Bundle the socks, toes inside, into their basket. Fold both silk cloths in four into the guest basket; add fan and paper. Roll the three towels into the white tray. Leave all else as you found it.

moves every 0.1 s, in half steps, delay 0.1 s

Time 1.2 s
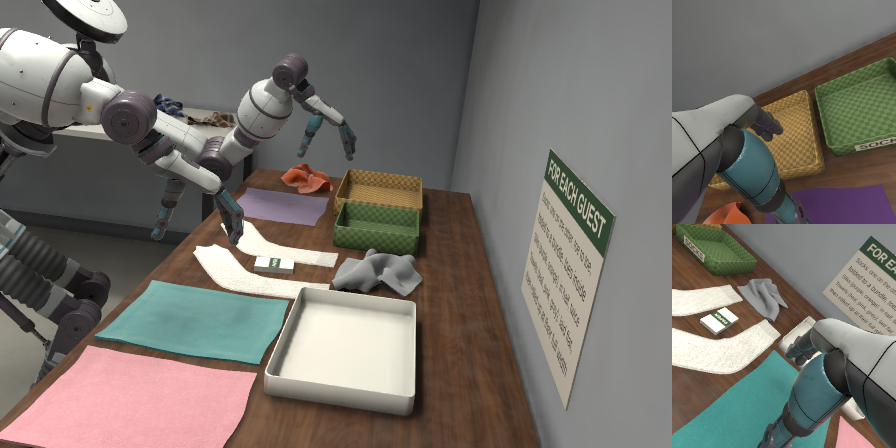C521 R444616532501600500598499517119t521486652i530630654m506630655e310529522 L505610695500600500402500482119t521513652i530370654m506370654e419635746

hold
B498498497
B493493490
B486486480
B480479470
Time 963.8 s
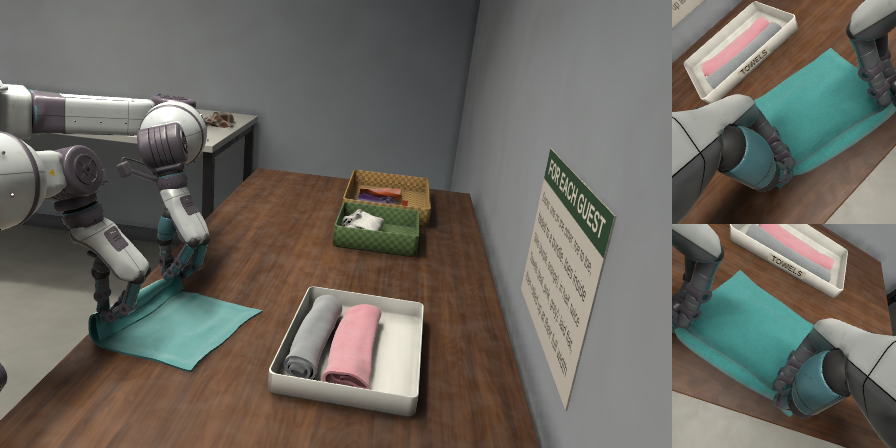C521 R414641496474596514593529476000t520546654i530565655m505561655e348566394 L430641539471596506413471541000t521449653i529438654m505436654e402588660

hold
hold
hold
hold
hold
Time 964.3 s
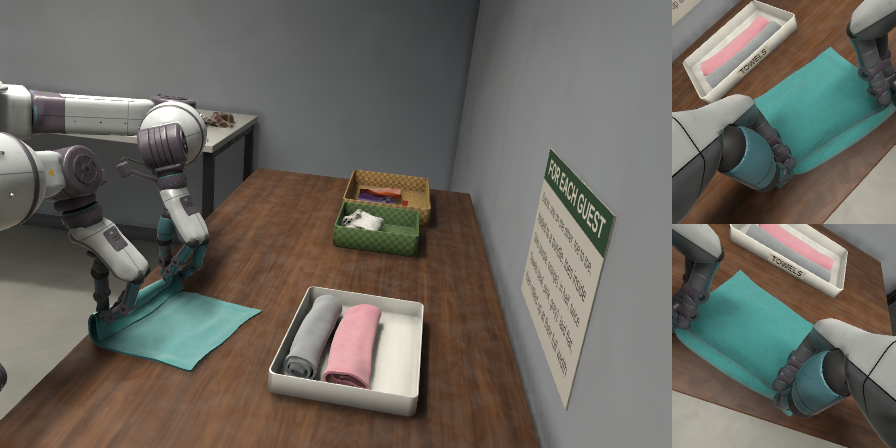C521 R414641496474596514593528476000t520546654i530565655m505561655e348566394 L430641539471595506414471541000t521450653i531438655m505436654e403588660

R509502496505500506500 L509502496500502507500
R517506492508500514500 L518504494502502516500
R523508490512500519500 L524506492503500520500
R524510492512500519500 L524508492503500520500
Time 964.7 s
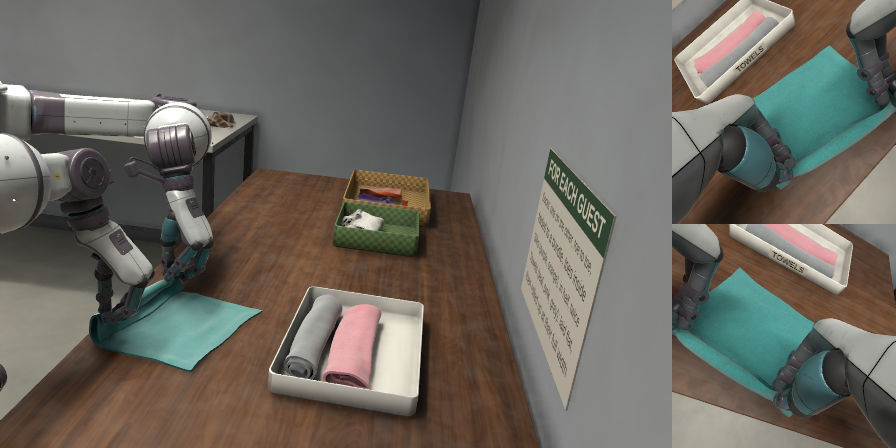C521 R416641495467593518590537478000t520546654i530565655m505561655e348567394 L432642538463593508417463541000t521450653i531438655m505436654e404589657

R522510493509498516500 L522510493503502518500
R518510494508498514500 L519510495502502516500
R518510494509500511500 L519512495501500514500
R520512493509500511500 L520512493501500514500
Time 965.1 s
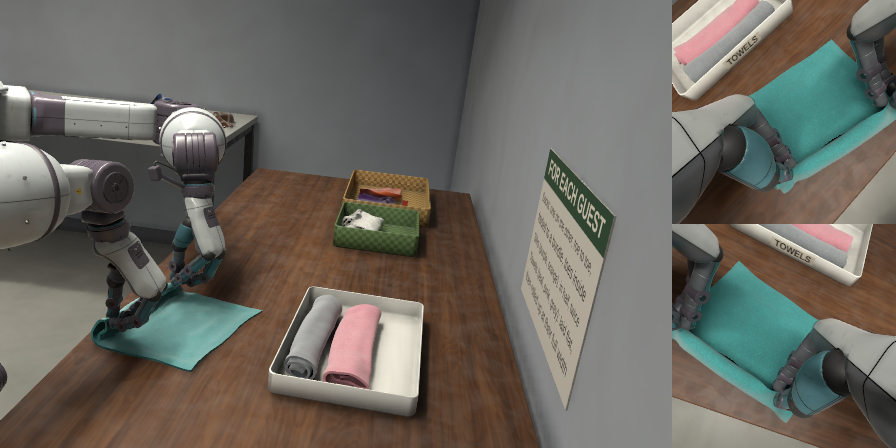C521 R420643494457587524586547481000t520546654i530565655m505561655e350570394 L436644537452587510422453541000t521450653i531438655m505436654e407590652

R521518491509498511500 L522518493503502513500
R524522492507498512500e513506507 L524520492503502513500
R522520493506500511500 L522520493503500510500e512506476
R516512495 L516512495502500506500e508500484
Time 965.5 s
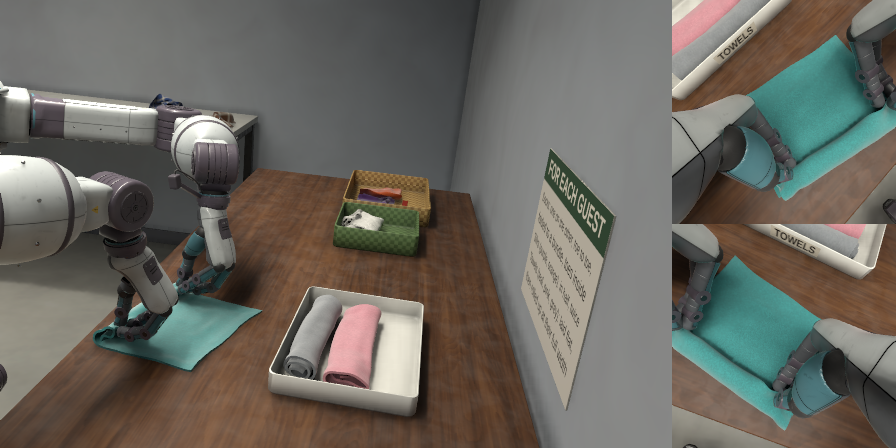C521 R424646492451583527583554484000t520546654i530565655m505561655e352572395 L439647535445583511427446541000t521450653i531438655m505436654e409592648

R509504496501500502500 L509504498
hold
hold
hold
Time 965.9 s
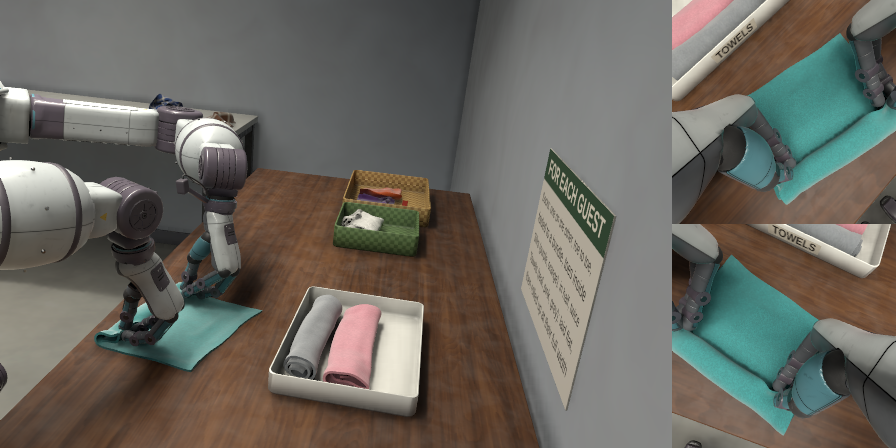C521 R425647492449581528582556485000t520546654i530565655m505561655e353572396 L441648535443582512428444541000t521450653i531438655m505436654e410592646

R500498500495500494500m501496498
R502496499492502486500t502510497i499496498m501502499
R502494499490502480500t501497498i500510500m500513500
R502496499490502480500t501488499i500516500m500516500
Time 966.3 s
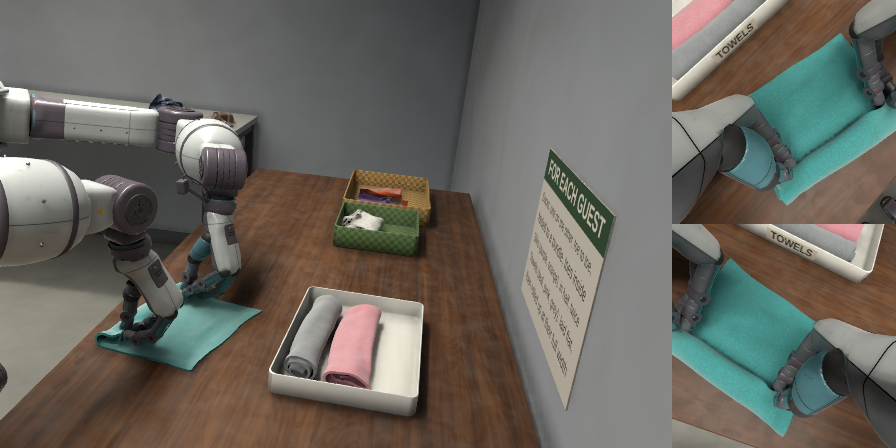C521 R426647492455585526585550482000t520546654i530566655m506563654e353572396 L441648535443582512428444541000t521450653i531438655m505436654e410592646

R503496500490502480500t501485499i500517499m500520500
R504496502491502482500m500513500
R503496500491500482500t500495500i500505499
R503496500491500482500i500501500
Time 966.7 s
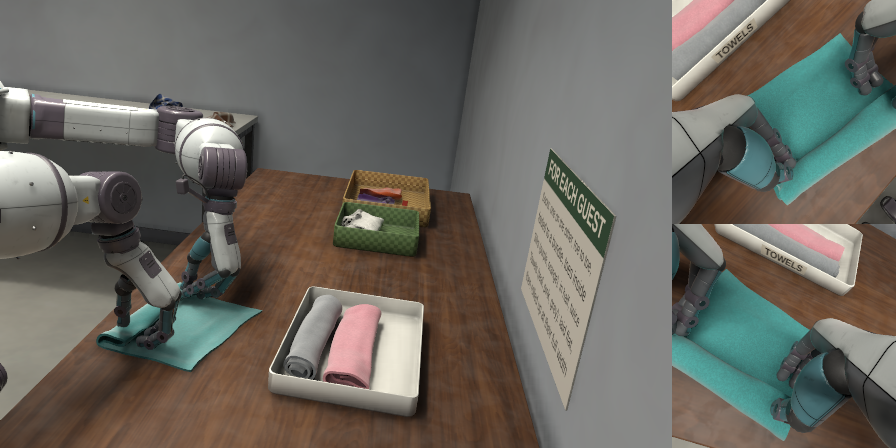C521 R427646491468593519591535478031t521533653i530584654m505583654e351570395 L441648535443582512428444541000t521450653i531438655m505436654e410592646

R504496499489502483500
R504496499489502483500
R504498499489500483500e501492502
R503498500489500483500
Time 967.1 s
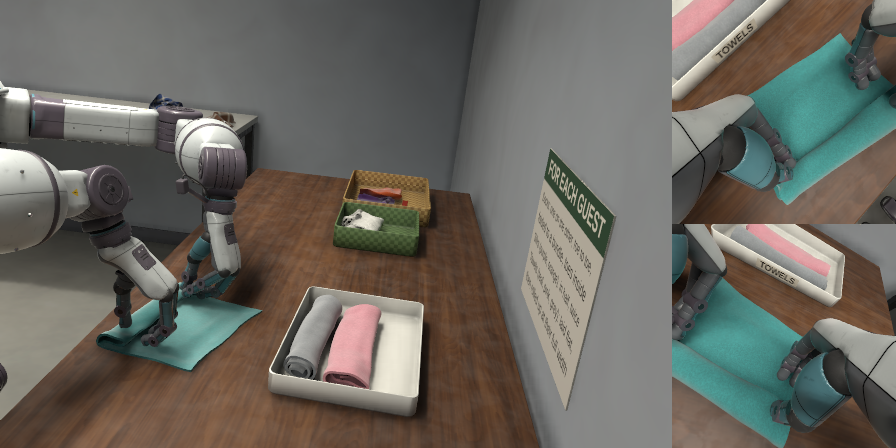C521 R428646491479597513594524475031t521532653i530583655m505584654e351570395 L441648535444582512428444541000t521450653i531438655m505436654e410592646

R503496500489500483500
R503496500489500483500
R504498499488500484500
R503498500488500484500
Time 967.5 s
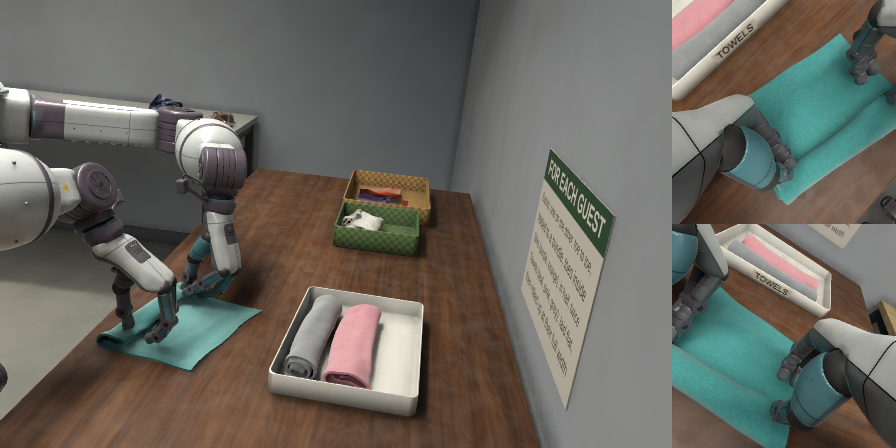C521 R430645490492600505596509474031t521533653i530583655m505584654e351569395 L441648535444582512428444541000t521450653i531438655m505436654e410593646

R503500500
hold
hold
R500500500
R500496500499502498500
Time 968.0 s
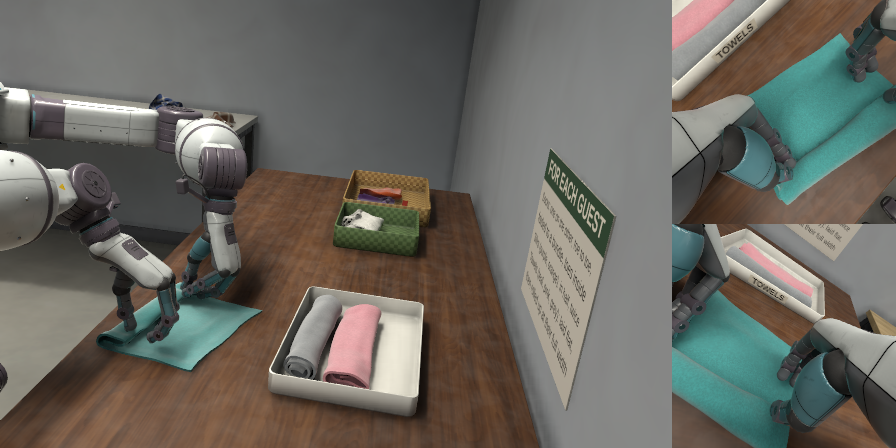C521 R430645490496600501596504474031t521533653i530583655m505584654e352569396 L441648535444582512428444541000t521450653i531438655m505436654e410593646

R498480501499502496500e497484500
R497464502497500492500
R485466507495498486500
R470480510495500484500
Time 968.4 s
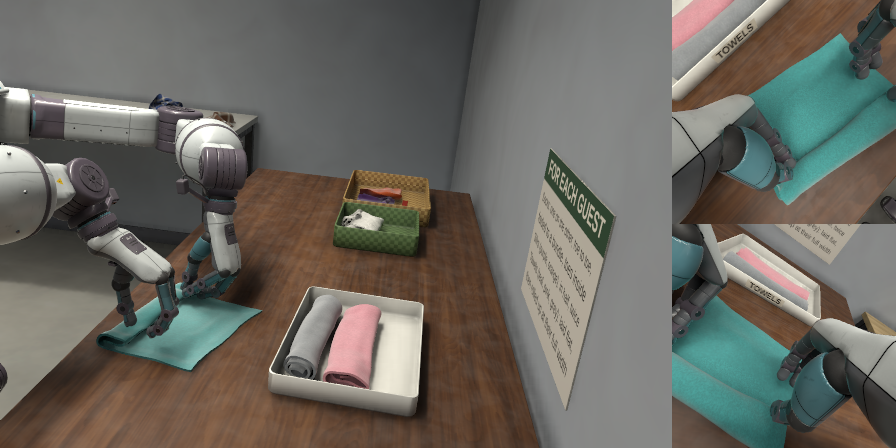C521 R430640490500600500596500473031t521533653i530583655m505584654e351566396 L441648535444582512428444541000t521450653i531438655m505436654e410592646

R461492512494500482500
R463496514494500482500
R463502514493500485500e506500505
R460508513495500486500e508502507
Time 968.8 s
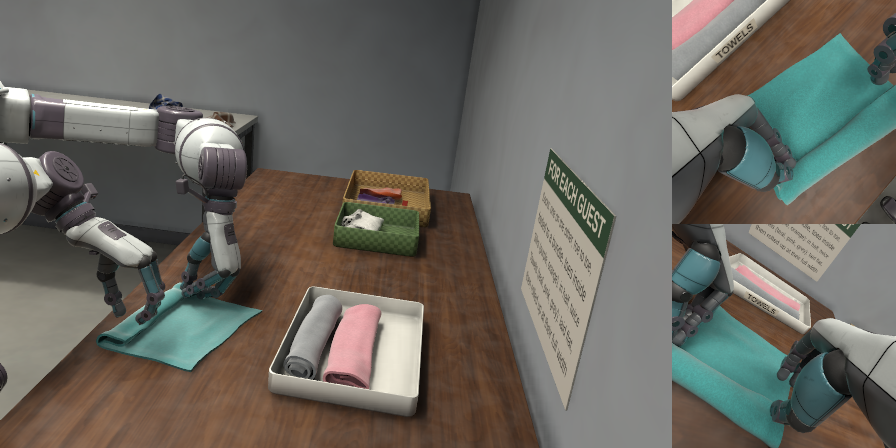C521 R424639492512599496596488473031t521533653i530583655m505584654e351567395 L441648535444582512428444541000t521450653i531438655m505436654e410592646

R460510513496500488500
R461512515496500491500
R476506508498500494500
R491504504
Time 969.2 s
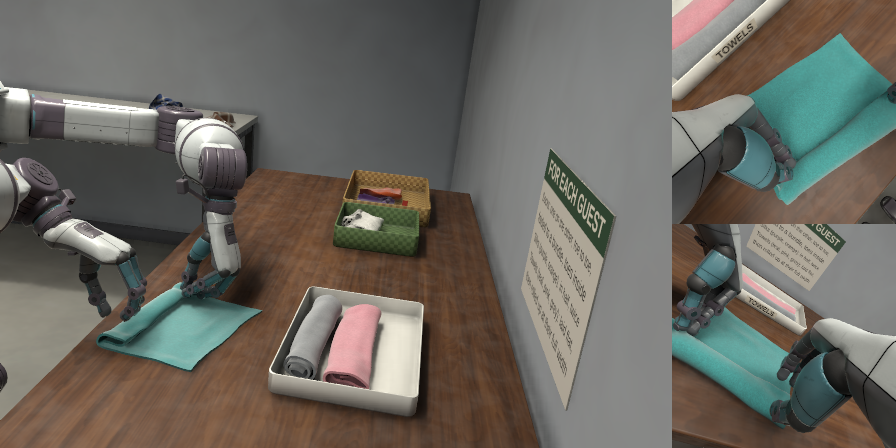C521 R416640495521597493594478474031t521533653i530583655m505584654e353569396 L441648535444582512428444541000t521450653i531438655m505436654e410592646

hold
hold
R497510500
R496518501
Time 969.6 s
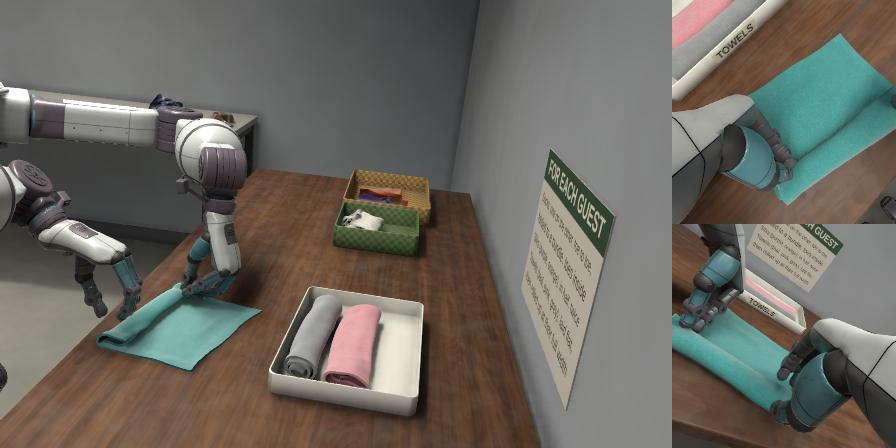C521 R415641496521597493594477474031t521533653i530583655m505584654e353569396 L441648535444582512428444541000t521450653i531438655m505436654e410592646

R496524501
R498524501e508508507
R498528501e509508508
R500528500
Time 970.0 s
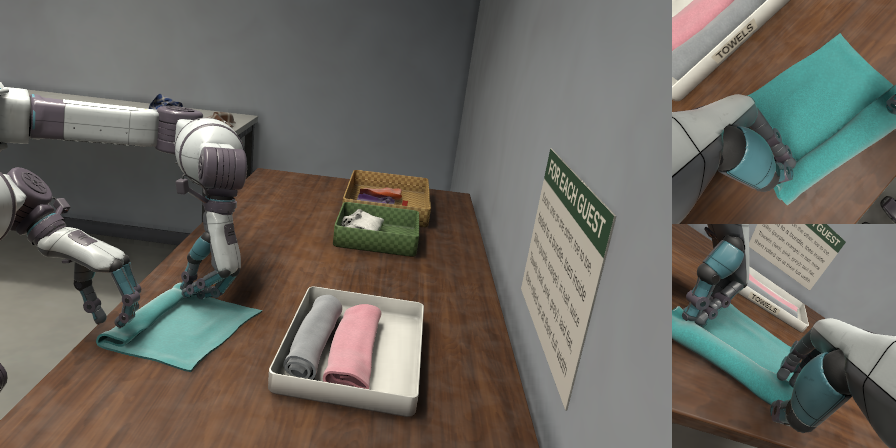C521 R415645496521597493594478474031t521533653i530583655m505584654e354572397 L441648535444582512428444541000t521450653i531438655m505436654e410592646

R500520500
R500510497
hold
R500500500
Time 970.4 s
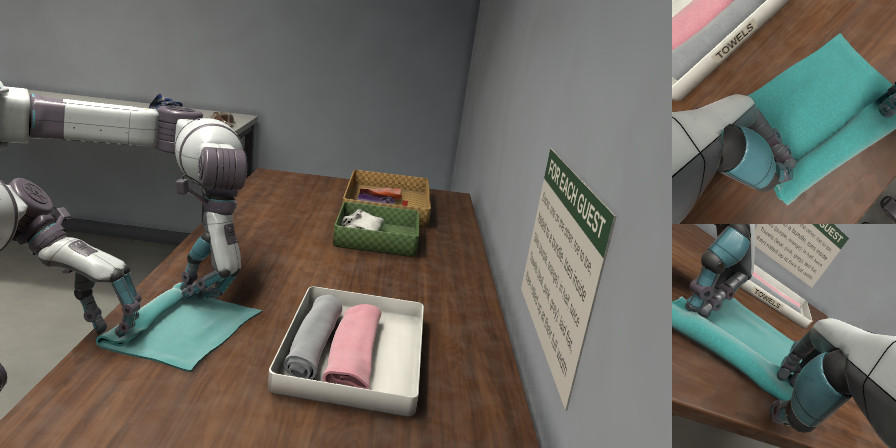C521 R415649496521597493594478474031t521533653i530583655m505584654e354573397 L441648535444582512428444541000t521450653i531438655m505436654e410592646

hold
L502498499497500492500t502494498i499500500m500497500
L502496499495498484500t501507500i499489501m500488501
L502494499494498479500t501517501i500482501m500482501
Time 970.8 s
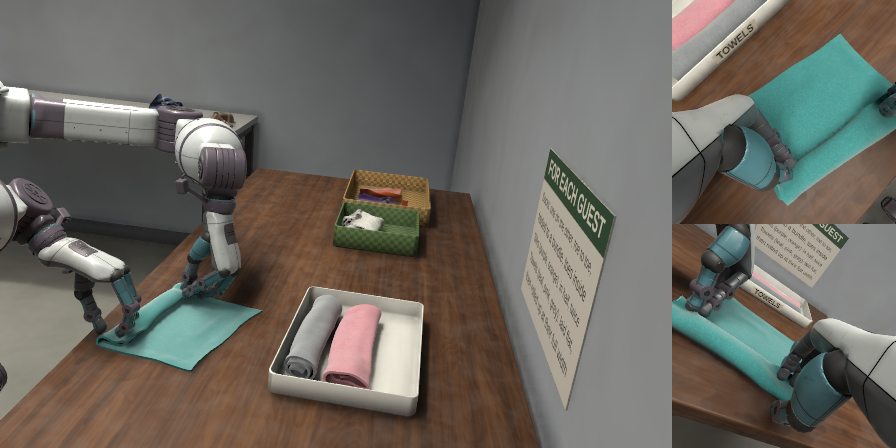C521 R415649496521597493594478474031t521533653i530583655m505584654e354573397 L442648535446584511426447542000t521450653i530437655m505435654e409592648

L502494499496498478500t501518500i500483500
L503496500496498478500t500513500i500485500m500490500
L502498499495498481500i500493499
L503498498495498481500t500501500
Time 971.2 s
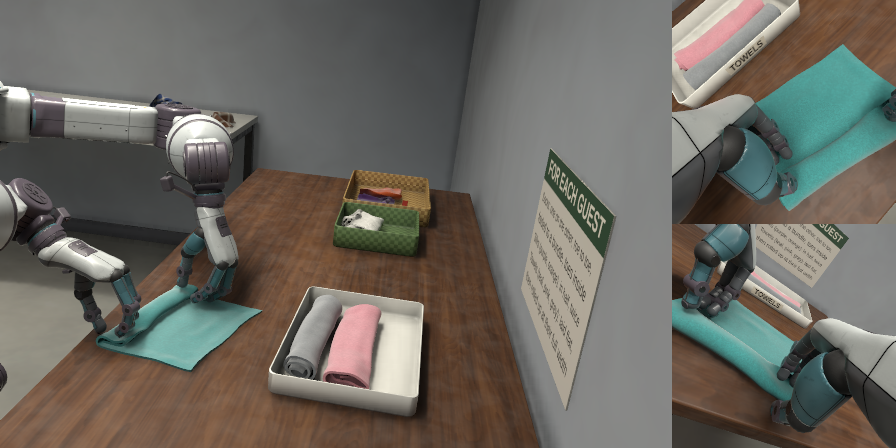C521 R415649496521597493594478474031t521533653i530583655m505584654e354573397 L443647534460591507418460542029t521467653i530418655m505418655e407592652

L504496499495498481500
L504496499497498480500
L502498499497500480500
L503498498498500481500e496492511
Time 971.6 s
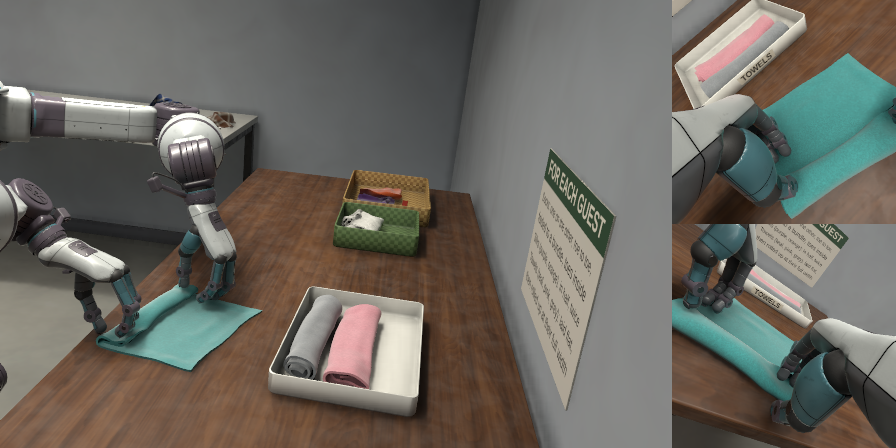C521 R415649496521597493594478474031t521533653i530583655m505584654e354573397 L444647534472596504413473542030t521467653i530416655m505416654e406592655

L503498498498500481500
L503496498497500480500
L502496499497500480500
L503498500497498480500
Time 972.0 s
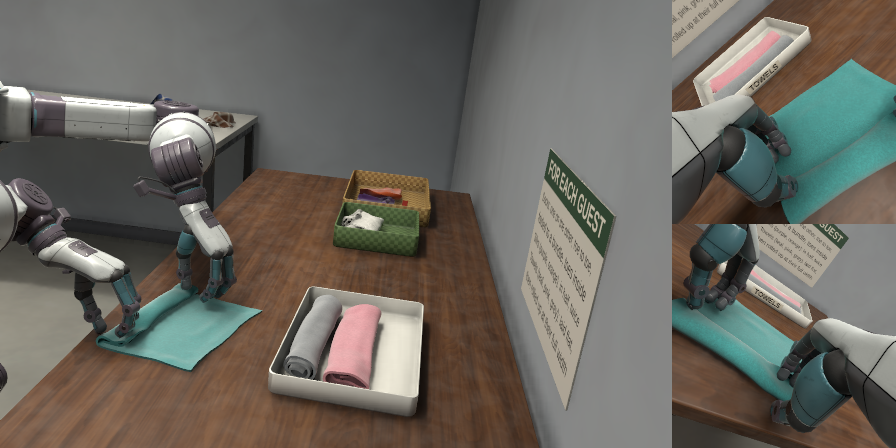C521 R415649496521597493594478474031t521533653i530583655m505584654e354574397 L445646533486599502410486542030t521467653i530416655m505416654e404591657

L503498498498498481500
L502500499499500488500
hold
hold
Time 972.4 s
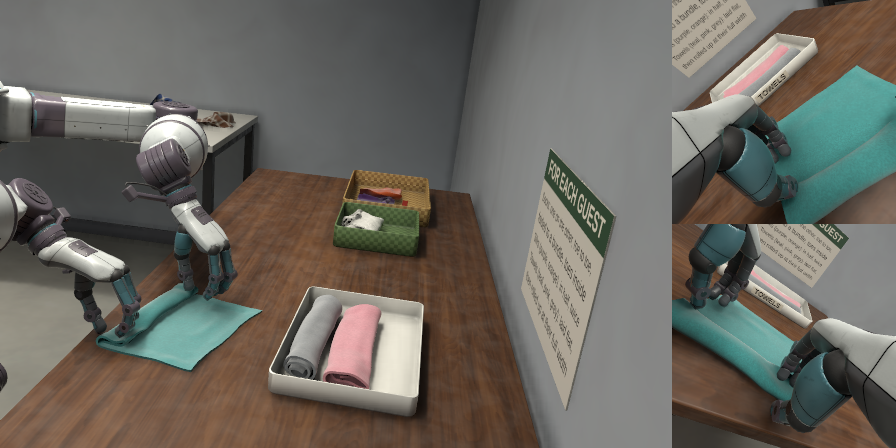C521 R415649496521597493594478474031t521533653i530583655m505584654e354574397 L446646533497600501409496542030t521467653i530416655m505416654e404592658

hold
L500480500499500496500
L497462502498500491500
L484464505495500486500
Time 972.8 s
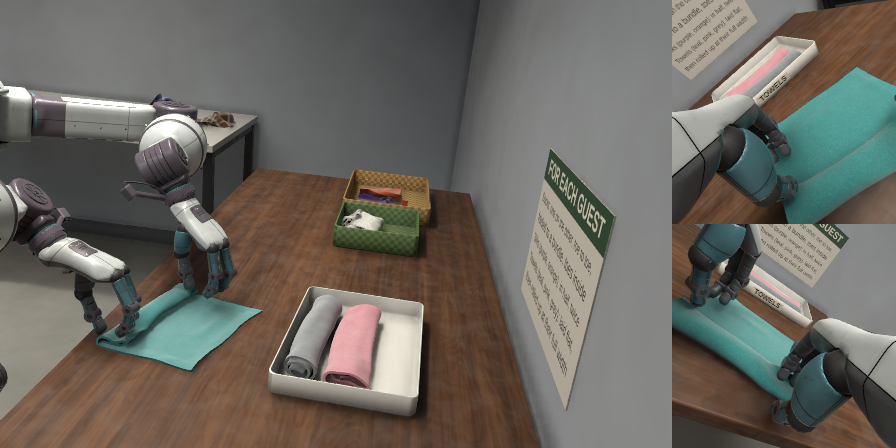C521 R415649496521597493594478474031t521533653i530583655m505584654e354574397 L446642533500600500409499542030t521467653i530416655m505416654e403591659

L470482510493500485500e483496528
L464494512494500482500
L463494514494500482500
L461502512495500484500
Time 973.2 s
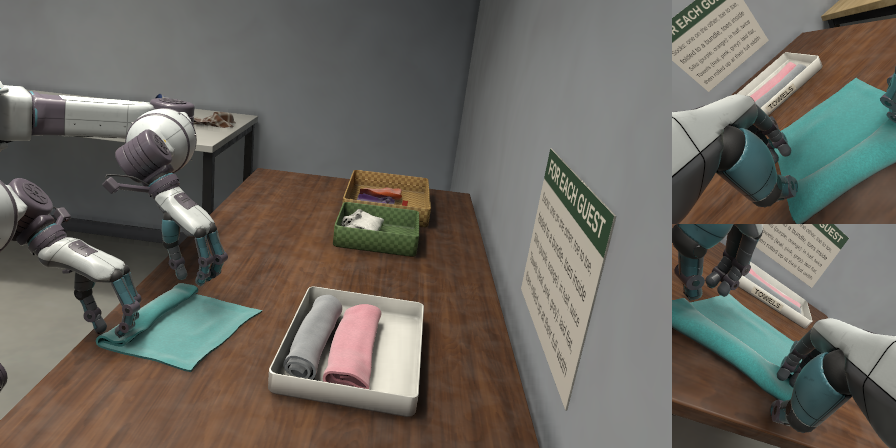C521 R415649496521597493594478474031t521533653i530583655m505584654e354573397 L441639535510599496410511542030t521467653i530416655m505416654e401591663

L460508513496500488500
L460512513497500490500
L464512512497500490500e486508518
L476510508498500494500e490506513
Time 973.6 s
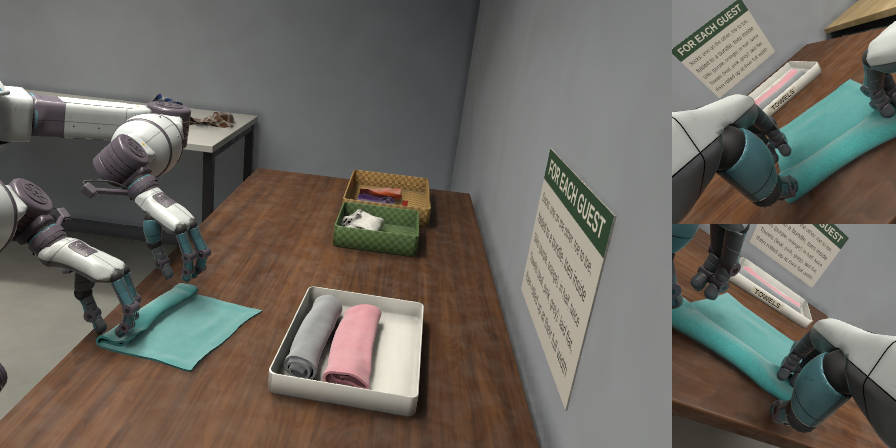C521 R415649496521597493594478474031t521533653i530583655m505584654e354574397 L433640537519598493411520541030t521467653i530416655m505416654e397594668

Le496500505
hold
L502500499500500500500
hold
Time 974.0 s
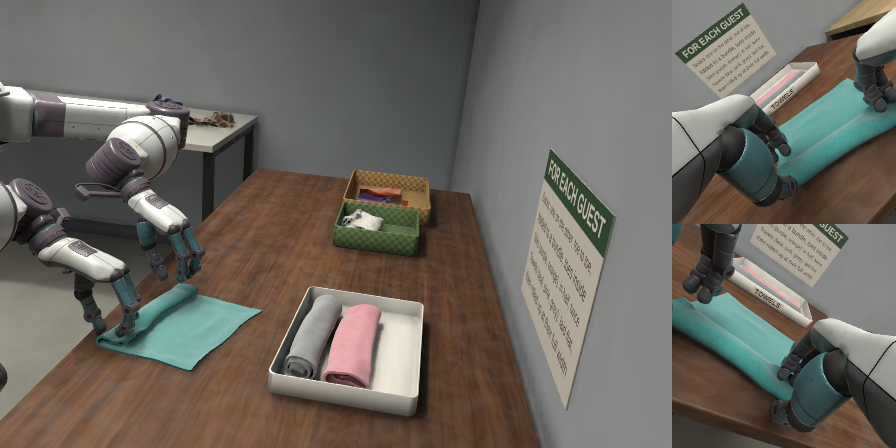C521 R415649496521597493594478474031t521533653i530583655m505584654e354574397 L431641538521597492411522541030t521467653i530416655m505416654e396595670

hold
L497510502
L496518501
L494524502
L494524502
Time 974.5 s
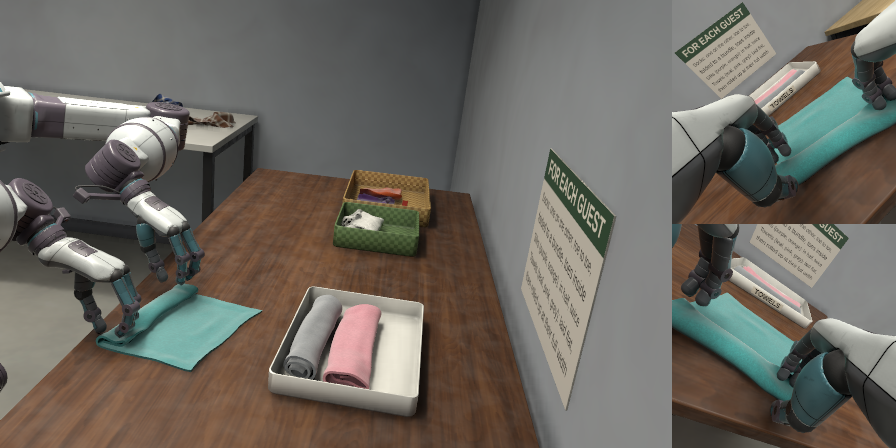C521 R415649496521597493594478474031t521533653i530583655m505584654e354574397 L431643538521597492411522541030t521467653i530416655m505416654e396596670

L496530501
L500530500
L502520499
hold
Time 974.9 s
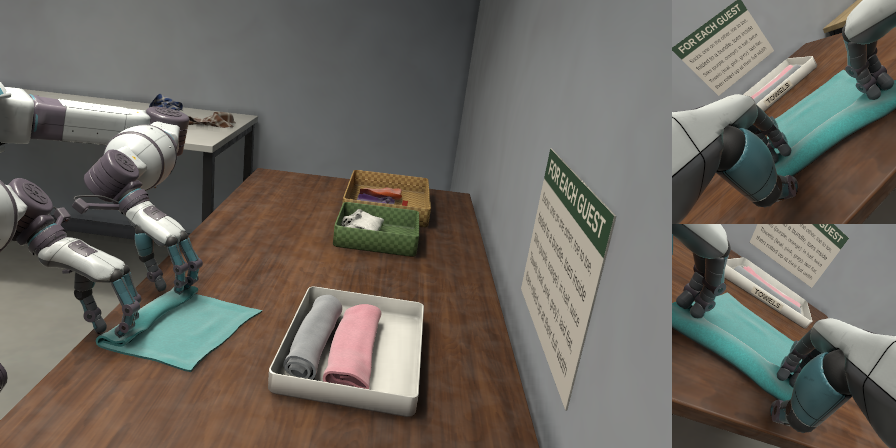C521 R415649496521597493594478474031t521533653i530583655m505584654e354574397 L430648539521597492411522541030t521467653i530416655m505416654e395599670

hold
L500500500
Rt500501500i500499500m500499500 Lt500497500i500501500m500502500
R502500499t500504500i500495500m500495500 Lt500494500i500505500m500505500
L503500500t500494500
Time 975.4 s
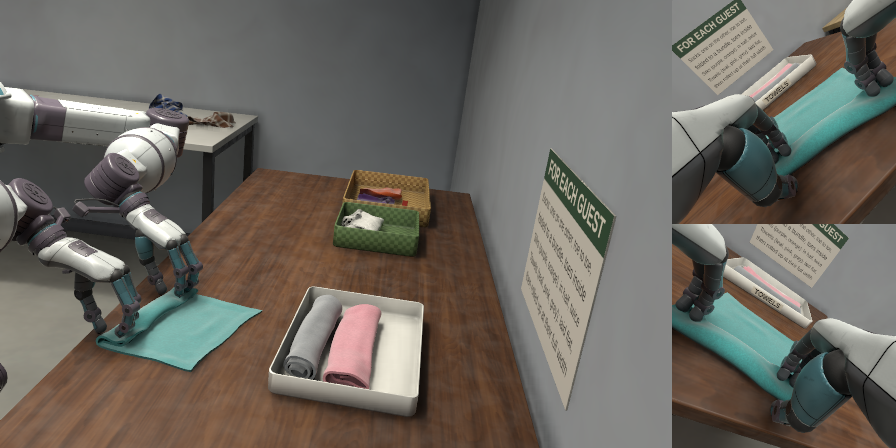C521 R415649496521597493594478474029t521533653i530582655m505583654e354574397 L430649539521597492411522541027t521465653i530418655m505418654e395600670

R502500499t500504500i500495500m500495500 L504500499t500495500i500505500m500505500
R503500500t500503500i500495500m500495500 Lt500495500i500505500m500505500
Rt500503500i500495500m500495500 L502500499t500495500i500505500m500505500
R503500500t500503500i500495500m500495500 L502500499t500495500i500505500m500505500
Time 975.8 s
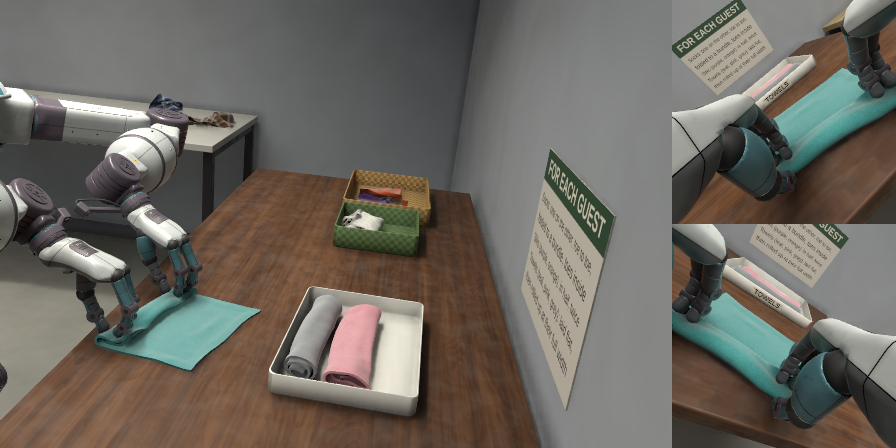C521 R415649496521597493594478474018t522538653i530576655m505576654e354574397 L431649538521597492411522541014t522459654i530424655m505424655e395600670

R502500499t500503500i500495500m500495500 L503500500t500495500i500506500m500506500
R503500498t500503500i500495500m500495500 L503500500t500495500i500506500m500506500
Rt500503500i500494500m500495500 L503500500t500494500i500507500m500506500
Rt500504501i500494500m500495500 Lt499493499i500508499m500507499
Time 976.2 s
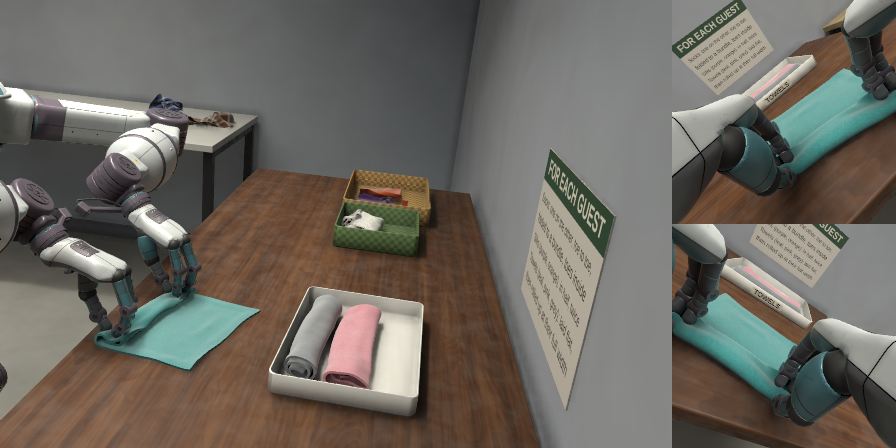C521 R416649495521597493594478474010t522541653i530570655m505571655e354574397 L431649538521597492412523541007t522456654i530428656m505429655e395600670

R502500499i500493500m500494500 L503502498t499497499i499509499m501507499
Rt499505500i500493499m500494500 Li499505499m501508499
R502500499t499507500i500493499m500494500 Lt500490497i499506498m501503498
Rt500508499m500494499 L501502502t500483496i500508497m500504498
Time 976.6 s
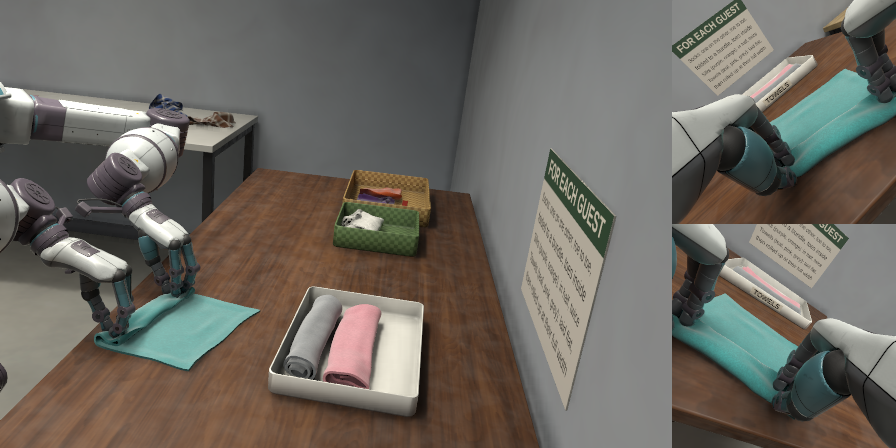C521 R416648495521597493594478474001t521543654i530565655m505565655e354573397 L432649538521597492411523541005t522458655i530433656m506433656e395600669

Rt500504499i500497499m500498499 Lt501479494i500510496m500505496
Rt500511497i499492497m501495498 Lt500481494i500510496
Rt501516495i499489496m501494497
Rt501519494i499487495m501493497 L500502500
hold
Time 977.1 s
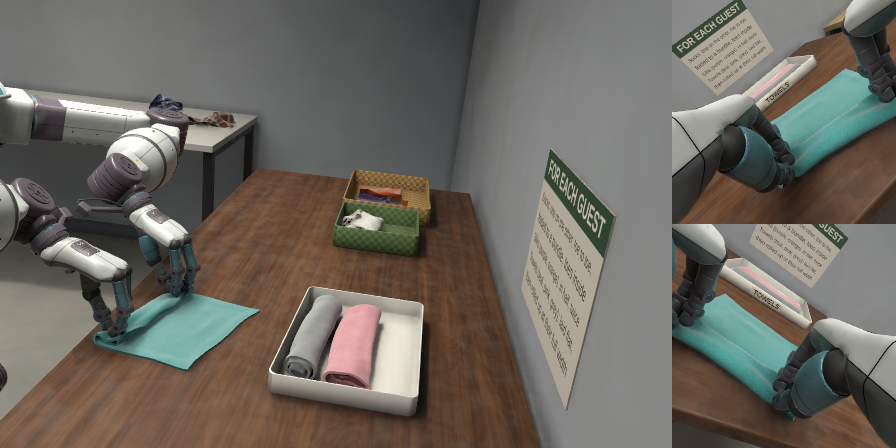C521 R416648495521597493594478474000t522545654i530563655m506562655e354573397 L432649538521597492411523541000t522451654i530433655m506436653e395600669

hold
hold
R506498501502500509500 L506496501503500508500e506482495
R510492503505500516500 L510490503506500518500e511468491
R512486503506500521500 L512486503509500521500
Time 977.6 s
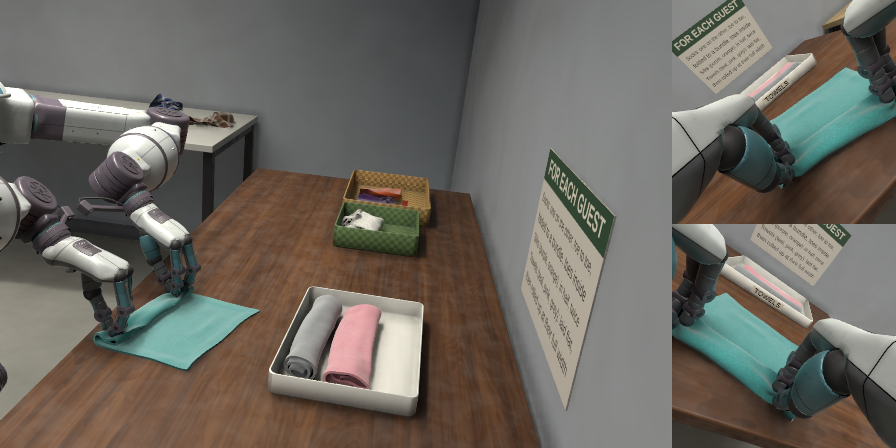C521 R417648496516599494595483474000t521545654i530563655m506562655e354572397 L432648538516599494410517541000t522451654i530433655m506436653e396597669

R511486501507500522500 L511486504509500521500t501485495
R513486500510500523500e493478500 L511484501507500522500
R513484497510500523500 L515482496505500524500
R514482495510500523500 L515482493507500522500
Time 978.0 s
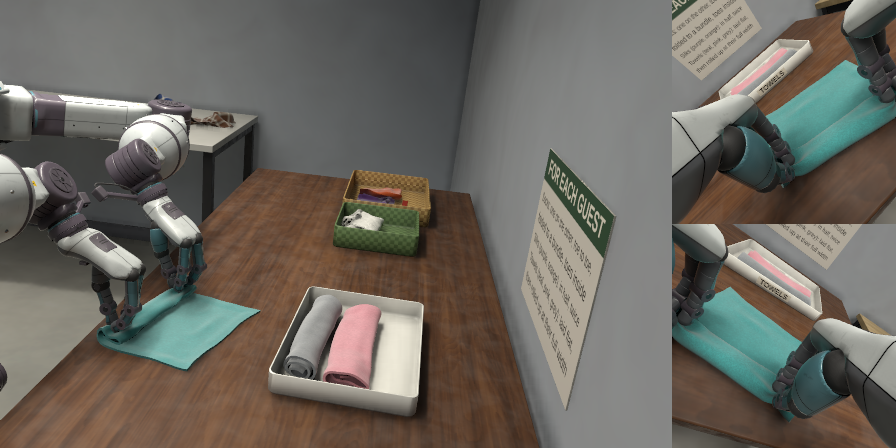C521 R419645496501600500596499473000t521545654i530563655m506562655e353567396 L434645539500600499409501542000t522451653i530433655m506436653e399591666

R515488493510500523500 L515488493508500524500
R520486493511500521500 L521486494505500524500
R521490491511500521500 L521490494504500525500
R523492490513500520500 L521492494504500525500
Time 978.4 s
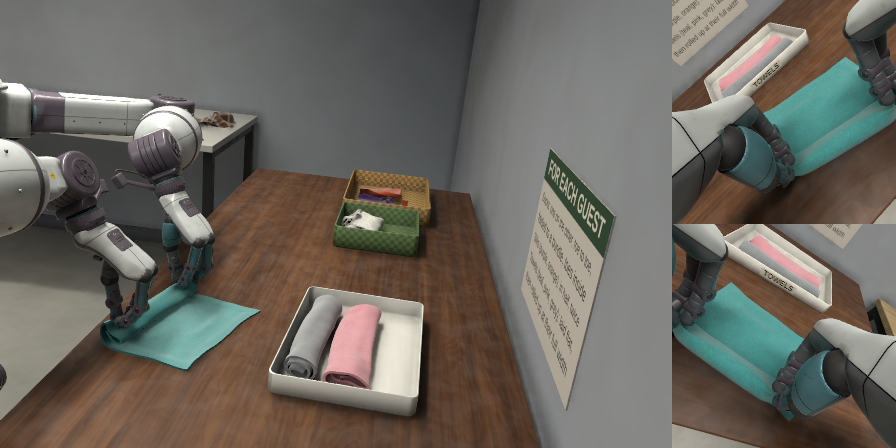C521 R421642495485599507595517474000t521545654i530562655m506561655e351566396 L437643538483599504410483541000t522451653i530433655m506436653e402588661

R521492491513500520500 L522492493503502523500
R514494495510500513500 L514494495502502516500
hold
hold
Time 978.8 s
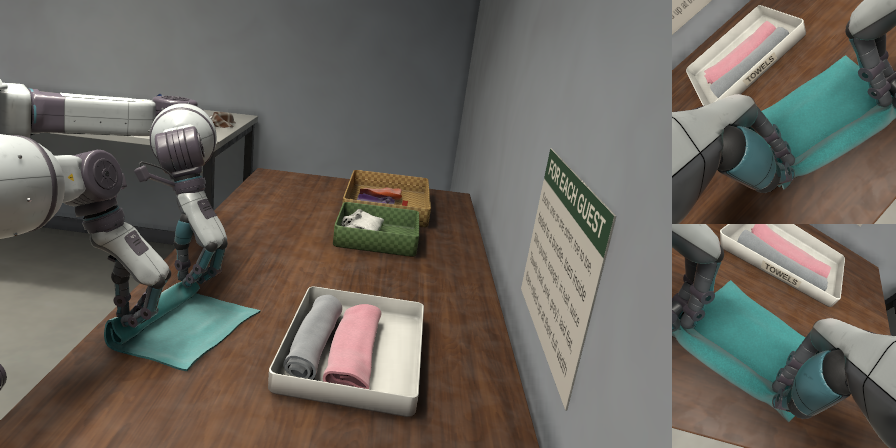C521 R424641494475596514593527475000t521545654i530562655m506561655e351567395 L439642537472596506414472542000t522451653i530433655m506436653e404588657

hold
L500500500
hold
R502504499
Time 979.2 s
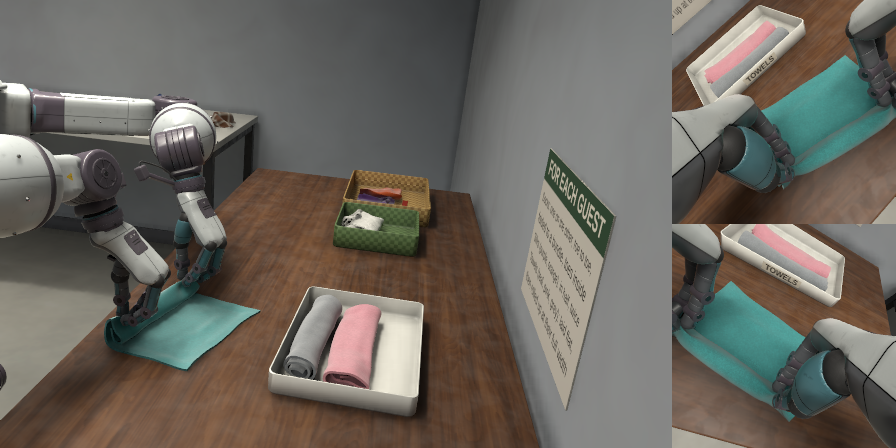C521 R424641494476596514593527475000t521545654i530562655m506561655e351567395 L439642537472596506413473542000t522451653i530433655m506436653e404588657

hold
R499502498 L500500500
hold
hold
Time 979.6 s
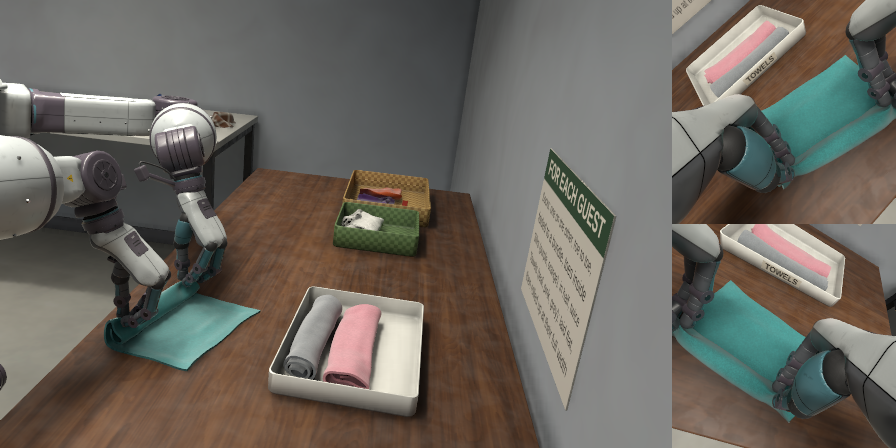C521 R424641494476596514593527475000t521545654i530562655m506561655e351567395 L439642537472596506413473542000t522451653i530433655m506436653e404588657

hold
R511502494504498509500 L509502496502500509500
R520504490511498517500 L520504490502500519500
R525506486513500523500 L527506487504502525500
R523508485514500522500 L526506488504502525500
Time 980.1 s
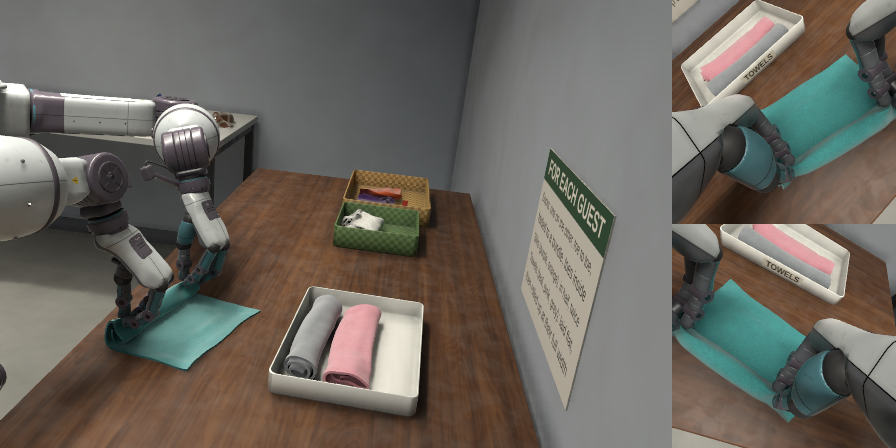C521 R426642493469593518591535477000t521545654i530562655m506561654e351568396 L441642536464593507416465541000t522451653i530433655m506436653e406588653

R520508487511498517500 L521506489503502520500
R517508489510498513500 L518508491502502516500
R517510492510500513500 L518510491501502514500
R518512491510500513500 L520514493501502514500
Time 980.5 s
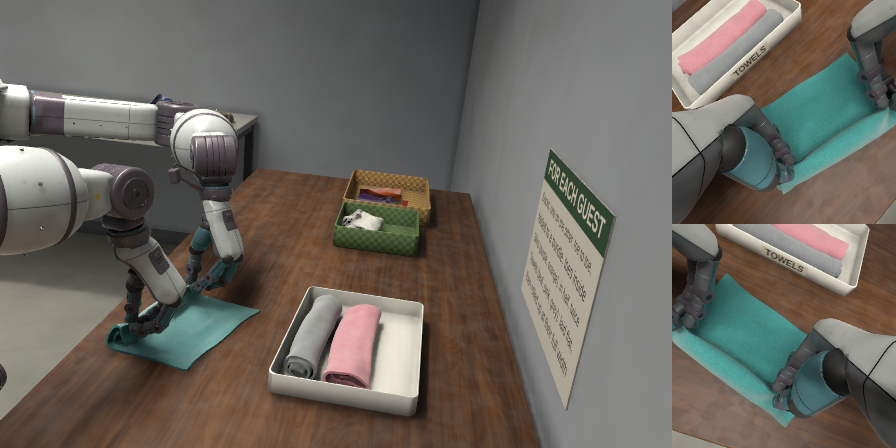C521 R429643491457587524586547481000t521545654i530562655m506561654e353571396 L445643534452587510423453542000t522451653i530433655m506436653e409590646

R523516490507500512500 L524518492504502515500
R523518490504498512500 L524520492505502514500
R521516491503498510500 L521516491504502509500
R515512493502500506500 L516510495502500506500
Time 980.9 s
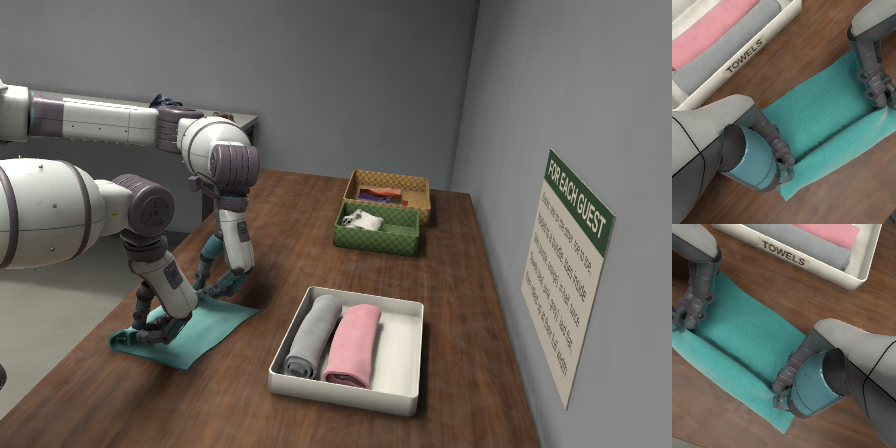C521 R433646489450582528582555484000t521545654i530562655m506561654e355573398 L449646532444582512428445542000t522451653i530433655m506436653e411591641

R509504498
R503500500500500500500 L503500500
R500498500
hold
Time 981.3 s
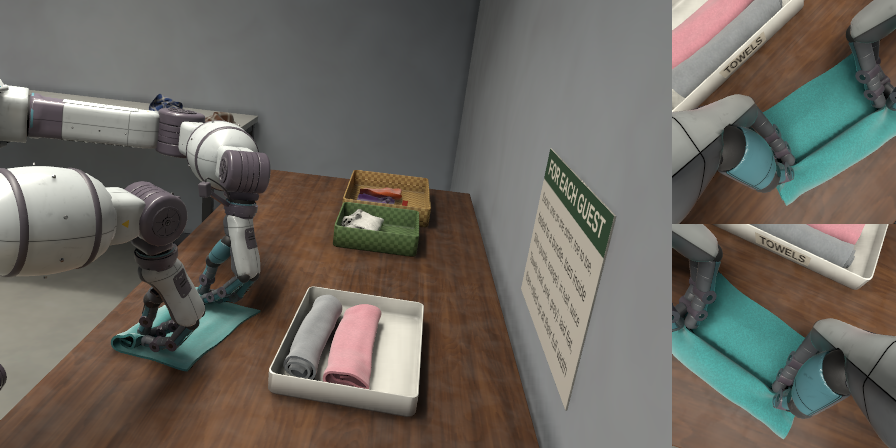C521 R435647489448580529580557485000t521545654i530562655m506561654e357574399 L451647531442580513430442541000t522450653i530433655m506436653e412592638

hold
hold
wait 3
R500498500496500491500t501515495i499492497m500498498
R503496500492502483500t501504497i499504500m500508500
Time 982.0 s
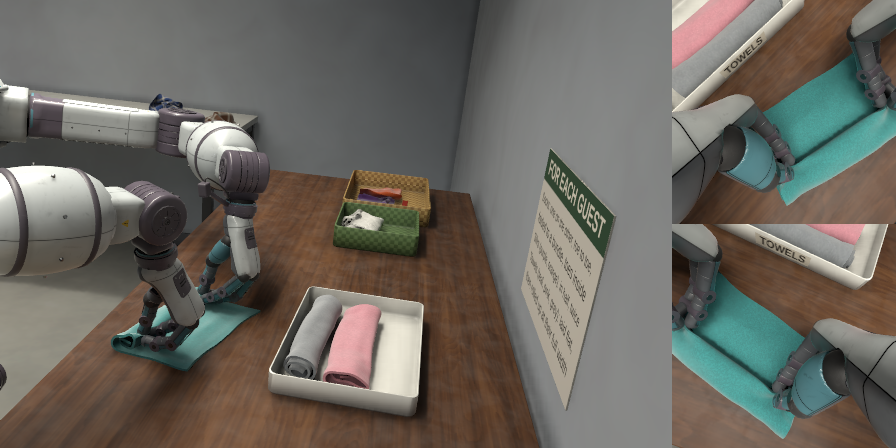C521 R435647488448581529581557485000t521545654i530562655m506561654e357574399 L451647532442580513429443541000t522450653i530433655m506436653e412592638

R501494502489502479500t500491499i499517502m500521502
R502494499489502479500t500486499i500521500m500517500
R502496499490502480500t500484501i500519500m500515500
R504498499491502482500t500491500i500510499m500507499
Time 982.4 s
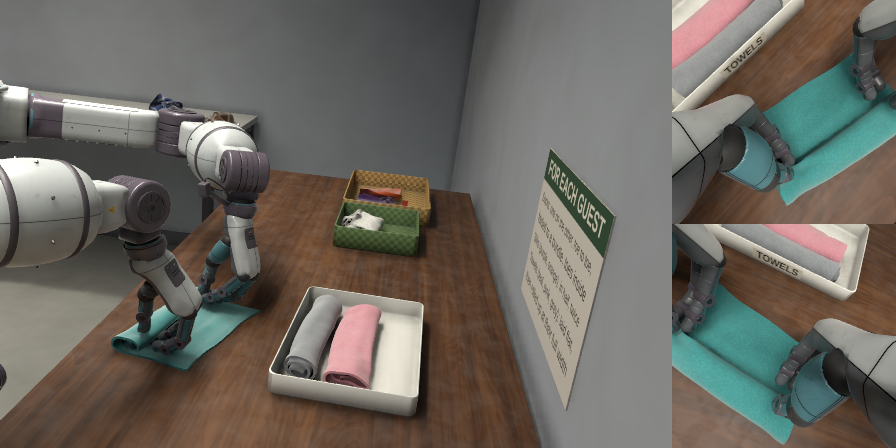C521 R436646488461589523588543480022t521536653i530579656m506579655e355573397 L451647532442580512429443541000t522450653i530433655m506436653e412592638

R503498500491502482500t500497500
R503496500491502482500
R503496500489500483500e496486498
R504496499489500483500
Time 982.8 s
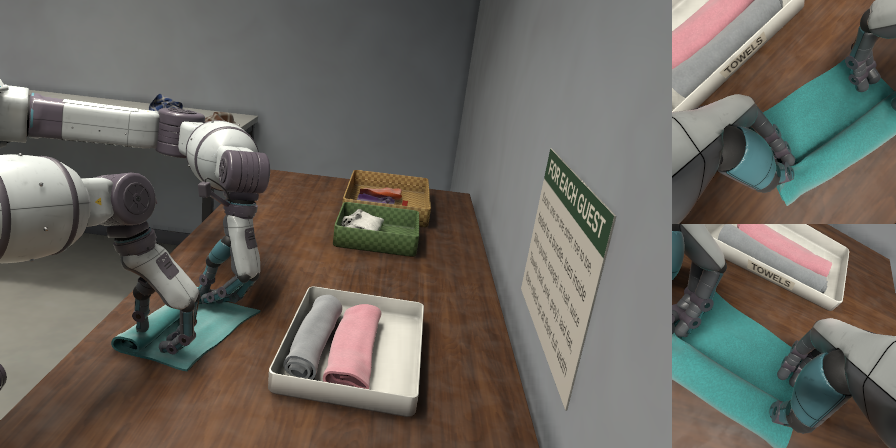C521 R437646488474595516593529476034t521531653i530585655m506584654e353571396 L451647532442580513429443541000t522450653i530433655m506436653e412592638

R506496501489500483500i500499500
R503500500489502483500
R503498500489502483500
R503498500488500484500
